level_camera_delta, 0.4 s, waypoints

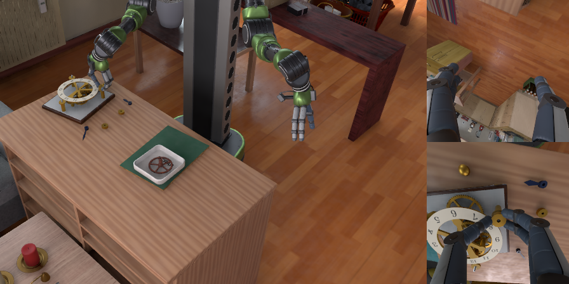R -418 1190 1658, 0 100 -1, 88 -1 -48, 15, tips 0 -17 144, 12 14 145, -12 16 146. L 349 1017 1204, 15 88 -45, 49 33 81, 126, tips 0 75 145, 12 -74 147, -12 -74 147. Base. Camera 2073, 3 67 74, 100 -4 0

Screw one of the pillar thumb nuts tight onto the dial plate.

R500499501501479500507t500496500i500504500m500504500 L500499501 B500500500
